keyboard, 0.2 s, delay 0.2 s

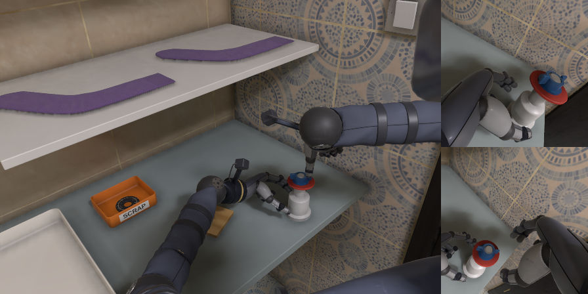R 192 478 669, 0 98 21, 47 -19 86, 58, tips 14 10 124, 24 83 126, 6 84 125, -10 41 64, -22 40 58. L 144 626 715, 84 50 -21, -24 0 -97, 78, tips 15 0 124, 24 -93 126, 7 -92 125, -10 -41 59, -22 -40 54. Base. Camera 674, -3 54 84, 100 5 0

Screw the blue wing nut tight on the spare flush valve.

R> d11 r15 s20 i6 q4 j1 ring 0 0 1 little 1 0 1 L> a26 r13 w6 i2 j8 z2 thumb 0 -1 0 ring 0 0 1 little 0 0 1
